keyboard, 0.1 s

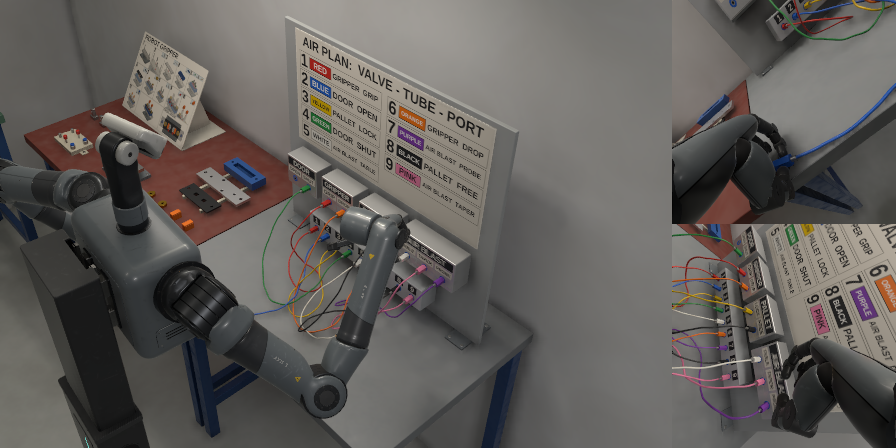R 142 1151 1299, 46 89 2, 17 -11 98, 9, tips 17 29 108, 26 64 109, 6 44 75, -13 40 67. L -470 1488 1600, 0 100 0, -76 0 -65, 3, tips 17 -32 106, 25 -59 107, 6 -45 63, -13 -42 57. Base. Camera 1485, 0 63 77, 100 0 0

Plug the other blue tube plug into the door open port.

R> x1 L> d1 r1 i4 j2 x3
